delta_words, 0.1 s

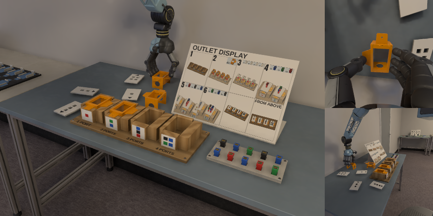R 6 504 1376, 1 100 -1, -91 1 42, 68, tips 0 -47 176, 30 44 178, 0 44 178, -30 44 178. Camera 577, 1 46 89, 100 -1 0

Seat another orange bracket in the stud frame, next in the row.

R right 0 close 19t500504500i500496500m500496500r500496500
